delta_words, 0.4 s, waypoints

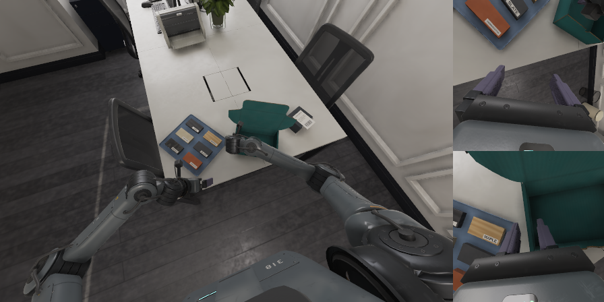R 48 759 374, 8 84 54, 99 0 -15, 36. L -118 680 124, 31 89 32, 95 -31 -6, 94. Base. Camera 853, 0 93 37, 100 0 0

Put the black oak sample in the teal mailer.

R left 1 up 22 near 2 tipaway 2 ccw 13 tipright 1 open 38 L right 0
